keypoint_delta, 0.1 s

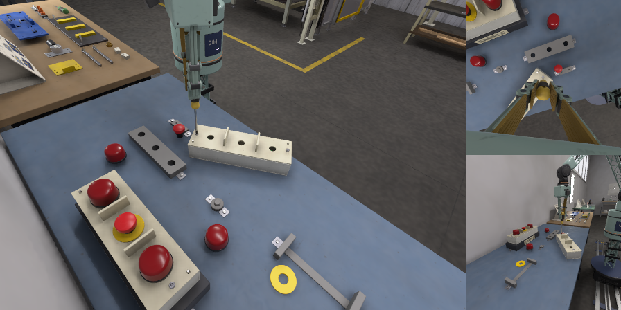R -82 334 548, 0 100 0, -32 0 95, 31. Base. Camera 569, 6 74 68, 100 -8 0

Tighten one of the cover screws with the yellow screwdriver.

R500503501485500507516500493 B500500500
